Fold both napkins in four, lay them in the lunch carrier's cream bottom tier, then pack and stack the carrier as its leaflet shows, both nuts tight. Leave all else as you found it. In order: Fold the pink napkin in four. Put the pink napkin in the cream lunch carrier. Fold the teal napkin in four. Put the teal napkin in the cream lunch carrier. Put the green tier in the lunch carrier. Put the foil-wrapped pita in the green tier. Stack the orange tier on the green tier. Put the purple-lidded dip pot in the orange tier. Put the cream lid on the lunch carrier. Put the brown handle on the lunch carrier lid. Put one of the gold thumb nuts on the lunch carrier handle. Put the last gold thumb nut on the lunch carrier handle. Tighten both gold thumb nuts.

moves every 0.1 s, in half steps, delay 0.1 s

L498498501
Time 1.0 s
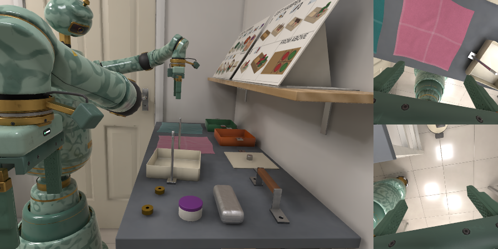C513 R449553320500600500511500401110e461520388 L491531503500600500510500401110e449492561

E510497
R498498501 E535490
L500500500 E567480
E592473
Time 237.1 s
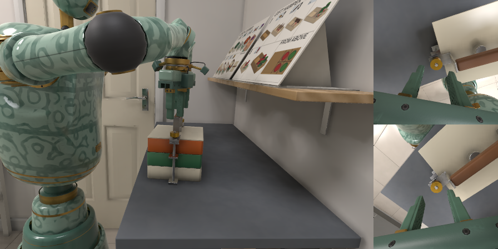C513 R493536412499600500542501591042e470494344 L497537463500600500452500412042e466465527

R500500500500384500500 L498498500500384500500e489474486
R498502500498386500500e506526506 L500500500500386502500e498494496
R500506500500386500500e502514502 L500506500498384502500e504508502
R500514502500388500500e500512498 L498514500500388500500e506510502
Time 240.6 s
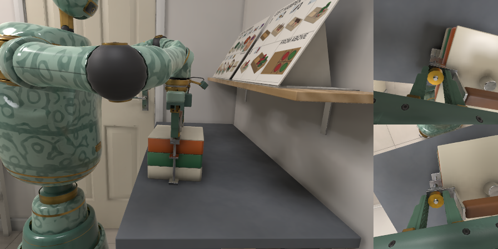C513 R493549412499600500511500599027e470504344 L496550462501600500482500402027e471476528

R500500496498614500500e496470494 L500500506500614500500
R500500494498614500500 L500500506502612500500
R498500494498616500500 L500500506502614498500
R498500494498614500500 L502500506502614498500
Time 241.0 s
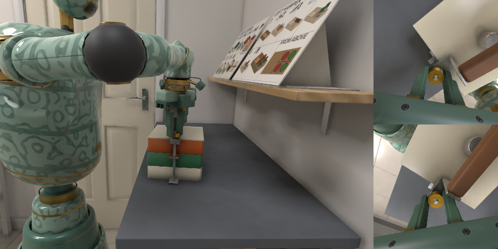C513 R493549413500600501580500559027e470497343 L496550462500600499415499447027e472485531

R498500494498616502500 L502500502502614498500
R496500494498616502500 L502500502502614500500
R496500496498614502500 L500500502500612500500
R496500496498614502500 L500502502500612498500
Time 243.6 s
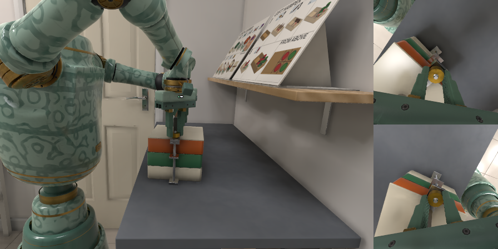C513 R493549413501600501418501443025e466468350 L496550462500600499586501550025e474517529

hold
hold
L500500500500498500500
R500492500500498500500 L500492502500496500500
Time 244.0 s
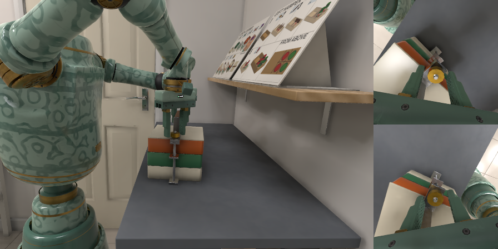C513 R493549413501600501418501443042e466468350 L496550462500600499587501550042e474517529

R498468498498494500500 L500468506502492500500
R496446496498484500500 L500448506502482500500
R496442496500464500500 L500444504500462500500
R498454498500438502500 L498452500500438500500
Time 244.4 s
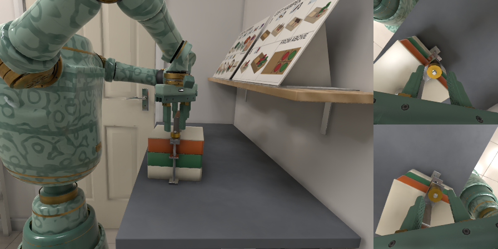C513 R493543412501600500421501439042e464465350 L496545463500600500583500556042e474510529

R500470500500410502500 L500466500500410500500
R500484500500392500500 L500482500500392500500
R500492500500384500500 L500492500500384500500e496454506
R500496500500384500500 L498496500500386500500
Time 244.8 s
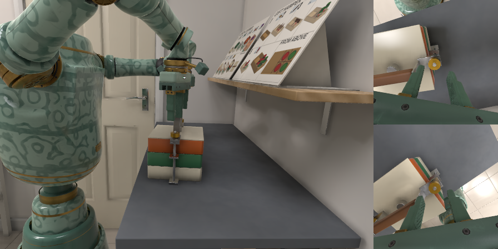C513 R493536412500600501469501405042e463468346 L496538463500600500536500593042e474497531

R500500500500386500500 L498498500498386500500
R500500500500386500500 L500498500498386500500
R498500500500388500500 L500498500500386500500
R498500500500386498500 L500498500500386500500
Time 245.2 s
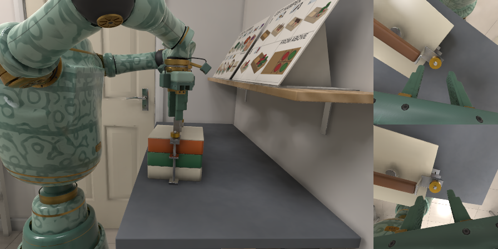C513 R493536412500600501551501414042e466477344 L496537463500600500455500589042e473488532

R498500500500386498500 L498498498500386502500
R500500500498384500500 L498498498500386502500
R500500500498386500500 L498498500500388500500
R498500500500388500500 L498498500500388500500
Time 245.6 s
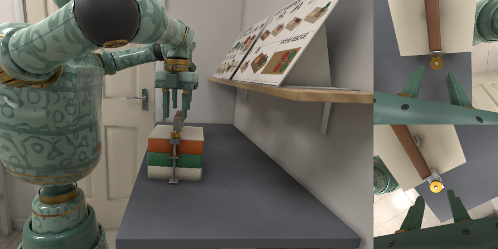C513 R493536412500600501598501480042e468484344 L497537463500600500403500526042e471478531

R498498500500386500500e510544502 L498498500500384500500
R500498500500386500500 L500498500500386500500
R500500500500384500500 L498498500498384500500
R498500500500386500500 L498498500498386502500
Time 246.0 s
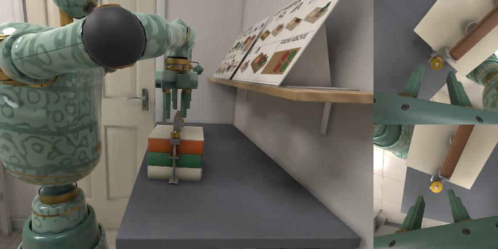C513 R493536412499600500581501559042e470493344 L496537463500600501416501446042e468469529

R498500500500386498500 L498498500500386502500
R500500500500384498500 L500498500500384502500e485464479
R500500500498384500500e506526508 L500498498500384500500e489476486
R500502500498386500500e504512504 L498500500500386500500e496490494
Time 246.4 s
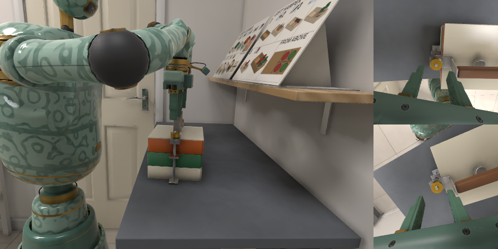C513 R493536412500600500510500600042e471501345 L497537463500600500484500401042e464461525

R498506502500382500500e500508500 L498506500500382500500e502504502
R498514500500390500500e498514498 L498514500500390500500e504508502
R498530500500410500500e498528500 L498530500500410502500e504504492
R500544500500432500500 L500544500500432500500e505502486
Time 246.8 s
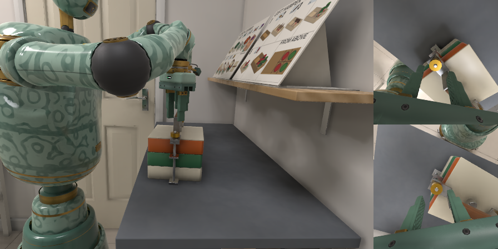C513 R493538412500600499433500574042e472503346 L496539463500600500562500421042e464460524

R500554500500460500500 L500554500500460500500
R498554500500480500500 L498554500500480500500
R498534500500492500500 L498534500
hold
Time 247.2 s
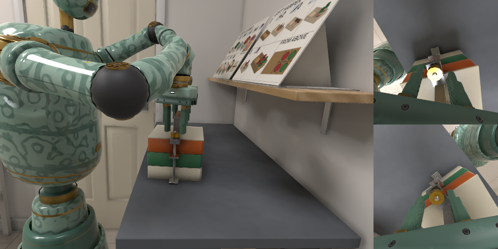C513 R493548412500600499412500547042e471514346 L497549463500600501585501447042e466462521

hold
hold
R500500500500500500460 L500500502500500500460
R500500500500500500460 L500500500500500500460
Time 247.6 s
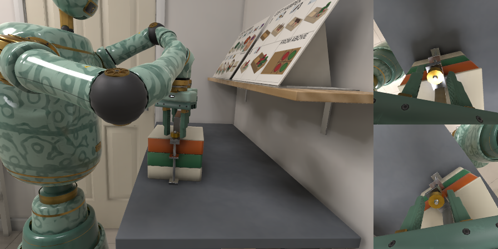C513 R493550412500600499411500546042e471515346 L496551463500600500585500448042e467463521

R498498500500500500465 L498498500500500500468
hold
hold
hold
R500498500500508498500 L500498500500508500500
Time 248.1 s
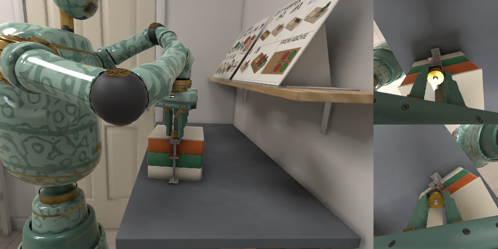C513 R493550412500600500411500546027e471515346 L496551463500600500585500448027e467463521

R500498500500534498500 L500498500500532500500
R500498500500562500500 L500498500500560500500
R500498500500588500500 L500498500498588500500
R500500500500606500500 L498498500498606500500
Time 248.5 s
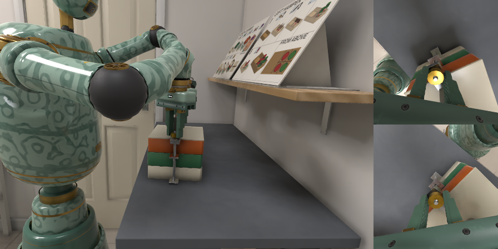C513 R493550412500600500429500571027e471513345 L496551463500600501566501425027e468466523

R500500498500614500500e498466492 L498498500500614498500
R500500498498612500500 L498498502500612498500
R500500496498614500500 L500500502500612500500
R500500496498616500500 L500500502500614500500
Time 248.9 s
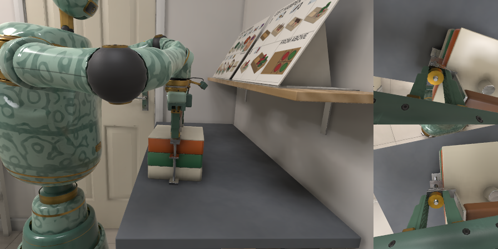C513 R493550412499600500503500600027e471505344 L496551462500600500490500401027e470474528

R500500496498614500500 L500500504500612500500
R500500494498614500500 L500500504500612500500
R500500494498616500500e496470496 L500500506500614500500
R498500494498616500500 L500500506500614498500
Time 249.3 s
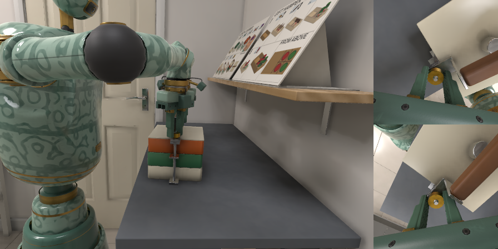C513 R493550413500600501575500566027e470498344 L496551462500600499420499440027e472483531

R498500494498614502500 L502500506502612498500
R496500494498614502500 L502500506502614498500
R496500498500614500500 L502500504502614498500
R496500498500614502500 L500500502500614498500
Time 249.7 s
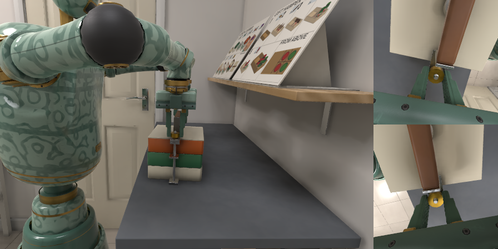C513 R493550412500600501599500490025e469491343 L496551463500600500402500518025e473492532

R496500498500616502500 L500500502500614498500
R496500498498614502500 L500500502500612498500
R496500498498614502500 L498500502500614498500
R496500498500614502500 L498500502500614498500
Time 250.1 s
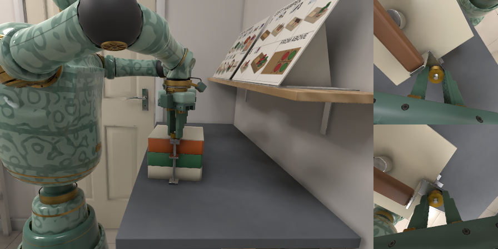C513 R493550412500600501559501419025e468484344 L497551462500600500447500585025e474500532

R496500496500614502500 L498500504500612498500
R496500496500616500500 L498502504500614500500e498546494
R496500496498616500500 L498502504500614500500
R496500496498616502500 L498502506502614500500
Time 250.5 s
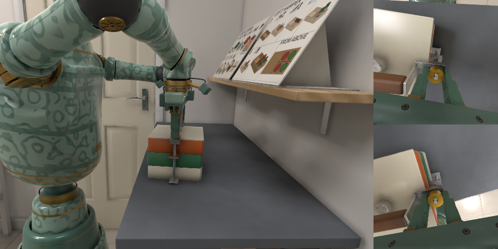C513 R493550412501600501481501402025e467477346 L497551462500600499526501597025e474508531

R496500496498614502500 L498502506502614500500
R496500496498602502500 L498502506500600500500e496540492
R496500496498560500500 L500502508500560500500
R496500496498520500500
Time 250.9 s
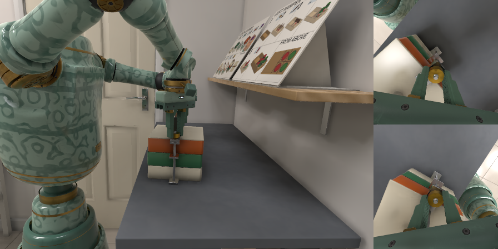C513 R493550413501600501419501441025e466469350 L496551462499600499584501554025e474516529

hold
hold
R498498502500500500500 L498500502500500500500
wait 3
L498498502500500500500
hold
hold
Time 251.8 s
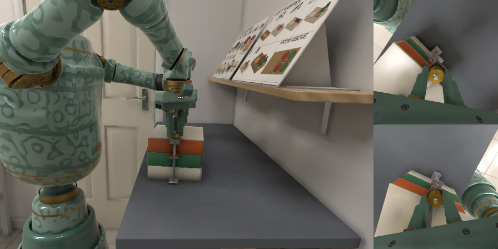C513 R493550413501600501417501444025e466468350 L496551462499600499587501550025e473517529

hold
R498498502500500500517 L498498502500500500517
hold
L498500500
R500500498
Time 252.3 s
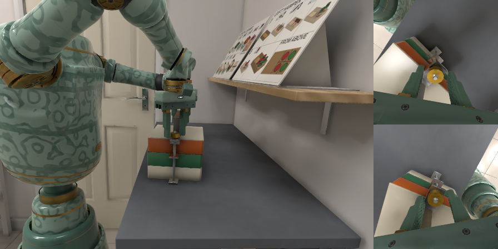C513 R493550413501600501417501444042e466468350 L496551462499600499587501550042e473517529

R500498498 L498498498500498500500
R498478496498496500500 L500478502502492498500
R496452496498488500500 L500452506502486498500
R496442496498470500500 L500442504502470500500
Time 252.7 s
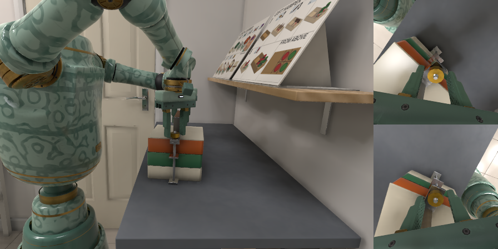C513 R493548413501600501418501443042e465468350 L496549462500600499586501552042e474516529

R498448498500450500500 L498448502500450502500
R500462500500422500500 L498462500500422500500
R500478500500398502500 L500476500500398500500
R500488500498384502500 L500486500500384500500e496450508
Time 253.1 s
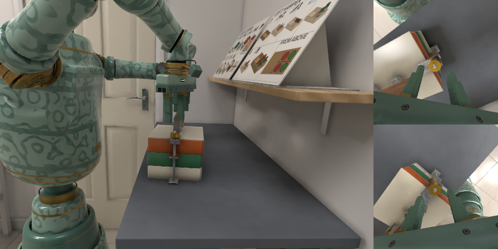C513 R493538412501600501443501418042e463466348 L496539463500600500562500578042e475502530

R500496500500384500500 L500494500498382500500
R500500500500384500500 L498498500498384500500
R498500500500386500500 L498498500500386500500
R498498500500386500500 L498498500500386502500
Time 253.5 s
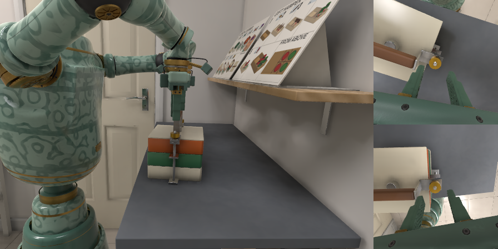C513 R493536412500600501523501403042e465474345 L496538463500600500483500598042e473492532

R498500500500386500500 L500498498500386502500
R500500500500386500500 L500498498500386500500
R500500500500386500500 L498498500500386500500
R500500500500386498500 L498498500500386500500
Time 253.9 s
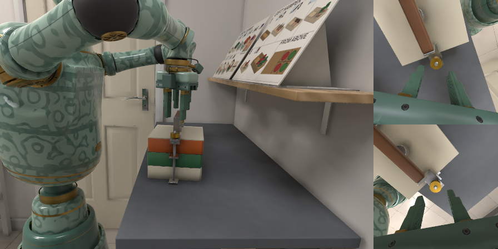C513 R493536412499600501588501452042e467482344 L497538463500600500415500553042e472482532

R498500500500384498500 L498498500500386500500
R498500500500384500500 L498498500500386500500
R498500500498384500500e510544502 L498498500498384502500
R500500500498386500500 L500498500498386502500
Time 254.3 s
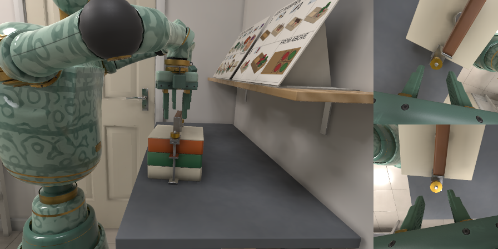C513 R493536412499600501594500534042e469489344 L496538463500600500404501473042e469473530

R500500500500386500500 L500498500500386502500
R500498500500386500500 L498498500500386500500
R498498500500386500500 L498498498500386500500
R498500500500388500500 L498498500500388500500e487470481
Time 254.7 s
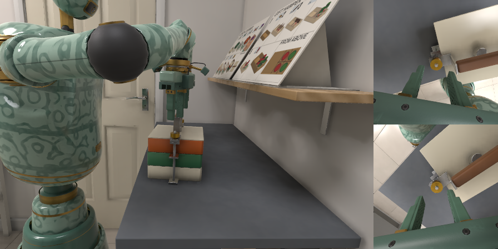C513 R493536412499600500537500593042e471498345 L497538463500600500457500410042e465463527

R500500500500388500500e504522504 L500498500500386502500e494486492
R500504500500384498500e500508500 L498504500500384502500e500500500
R500510500500382498500e500508500 L498510500500384500500e504506500
R498524500500400500500e498520500 L498524500500400500500e506508496
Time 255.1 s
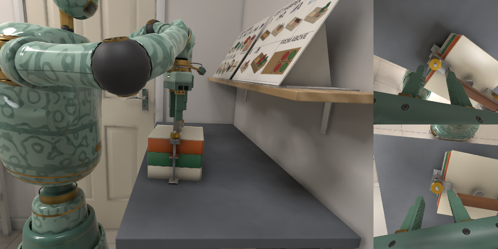C513 R493537412500600500456500590042e472502346 L497538463500600500538500407042e464460524

R498538500500422500500 L500538500500422500500
R498552500500452500500 L500552500500450500500
R500560500500474500500 L498558500500472500500
R500542500500488500500 L498542500
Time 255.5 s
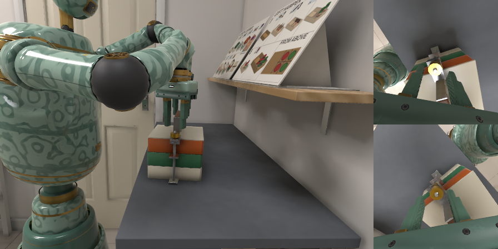C513 R493544412500600500414500551042e471510346 L497546463500600500583500444042e465461522

hold
hold
hold
R498500500500500500460 L500500500500500500460
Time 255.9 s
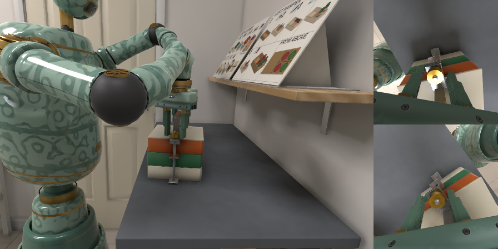C513 R493550412500600500411500546042e470515346 L496551463500600500585500448042e467463521

R500500500500500500460 L500500500500500500460
R500500500500500500471 L498500502500500500460
L498498500500500500490
L498498500500500500490
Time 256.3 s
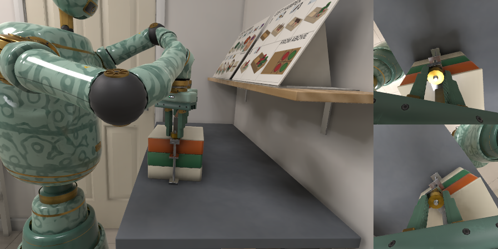C513 R493550412500600500411500546027e470515346 L496551463500600500585500448027e467463521

L498498500500500500490
R500500500500502498500 L498498500500502500500
R500500500500524500500 L500498500500522500500
R500500500500552500500 L500498500500550500500
R500500500500580500500 L500498500500580500500
R500500500500600500500 L498498500500600500500
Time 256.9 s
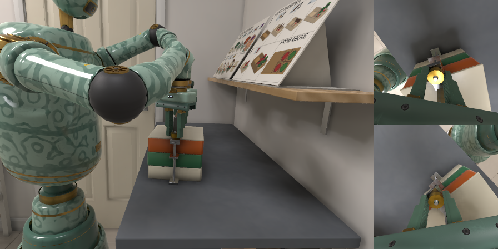C513 R493550412500600500421500561027e470513346 L496551463500600501575500434027e468465522

R500500498498612500500 L498498500498610500500
R502500498498616500500e500466494 L500498502498616500500
R502500496498616500500 L500500502500614500500
R502500496498618500500 L500500502500614498500
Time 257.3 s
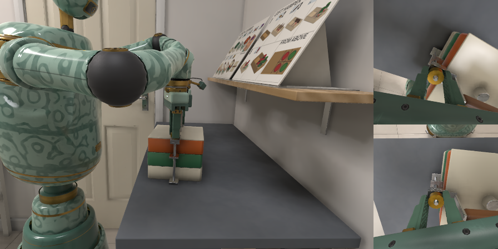C513 R492550412499600500485500599027e470506344 L496551463500600500507500400027e470474527

R502500494498616500500 L500500502500614498500
R502500494498616500500 L500500504500616500500
R500500494498618500500 L500500504502616500500
R500500492498618500500 L500500504502614500500
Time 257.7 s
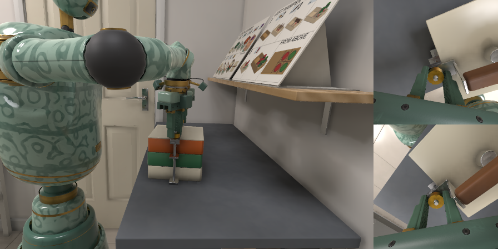C513 R493550413499600501563500577027e470499344 L496551462500600499431500428027e472483531

R498500492498618500500 L500500504502616498500
R498500494498616502500 L500500504500616498500
R496500498498616502500e498474502 L502500504500616498500
R496500498498614502500 L502500504500612498500
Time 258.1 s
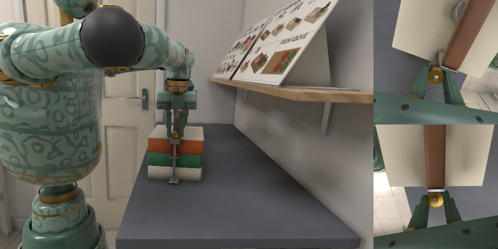C513 R493550412500600501600500504025e469491343 L496551462500600499400500503027e473491532

R496500498500592502500 L500500502502590500500
R500500500500490500500 L498500498500490500500
R500498500 L498500498500458500490
L498500498498476500490
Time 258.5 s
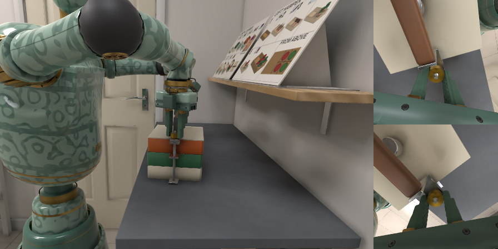C513 R493550412500600501591501459026e469489344 L497551463500600500413500549025e474496533

L498500498500498500490
L498500498500498500500
hold
L498500498500510500500
L498500498500526500500
